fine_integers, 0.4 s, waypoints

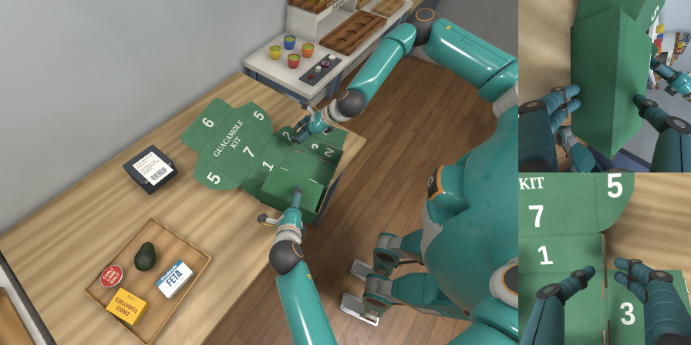R 570 -120 897, 58 0 -81, 1 -100 1, 26, tips 0 -22 146, 12 22 146, -12 21 147. L 479 128 884, 22 -80 -56, 0 -57 82, 76, tips 0 50 145, 12 -43 146, -12 -43 146. Base. Camera 402 473 1564, 26 -49 -83, -89 -46 -1
57030,-12010,89701,29839,158,9635,2642,0,-2218,14568,1151,2154,14635,-1152,2115,14654,47920,12786,88383,21668,1303,2449,7642,0,5025,14503,1151,-4324,14648,-1152,-4330,14638,0,0,0

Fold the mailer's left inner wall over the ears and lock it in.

57145,-12084,89395,29844,147,9642,1005,0,-1345,14565,1151,1290,14699,-1152,1218,14713,47906,12845,88243,21693,1318,2427,7283,0,4666,14543,1152,-4362,14649,-1152,-4284,14658,8,11,0
